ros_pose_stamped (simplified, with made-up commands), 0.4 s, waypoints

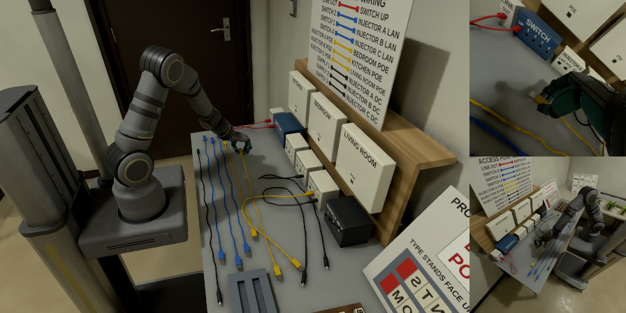R 404 284 800, 1 14 -99, 100 -5 0, 9, tips 12 28 104, 20 49 105, 5 50 105. Base. Camera 259 -663 1455, 10 81 -58, 98 -17 -7
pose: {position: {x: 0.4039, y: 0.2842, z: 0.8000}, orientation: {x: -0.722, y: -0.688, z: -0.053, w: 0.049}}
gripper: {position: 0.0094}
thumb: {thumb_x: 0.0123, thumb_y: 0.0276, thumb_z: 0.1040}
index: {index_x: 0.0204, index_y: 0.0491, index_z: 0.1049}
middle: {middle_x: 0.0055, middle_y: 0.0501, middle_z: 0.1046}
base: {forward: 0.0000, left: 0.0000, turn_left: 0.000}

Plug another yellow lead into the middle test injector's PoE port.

pose: {position: {x: 0.5086, y: 0.3610, z: 0.8333}, orientation: {x: -0.785, y: -0.616, z: -0.055, w: 0.042}}
gripper: {position: 0.0000}
thumb: {thumb_x: 0.0144, thumb_y: 0.0443, thumb_z: 0.0981}
index: {index_x: 0.0188, index_y: 0.0410, index_z: 0.1018}
middle: {middle_x: 0.0046, middle_y: 0.0427, middle_z: 0.1011}
